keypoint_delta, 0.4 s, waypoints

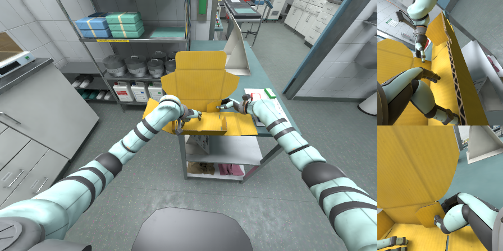R 138 445 473, -92 39 -2, 6 22 97, 1, tips 14 38 98, 17 50 102, 4 53 101. L 4 472 397, -9 96 25, -88 4 -47, 81, tips 13 10 102, 18 -87 105, 4 -89 106. Base. Camera 1344, -1 78 62, 100 2 0

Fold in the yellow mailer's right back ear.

R502502507500501504500499495t501513495i499480493m500486498 L501510502504498500487502491t504497501i501514503m500500500 B500500500
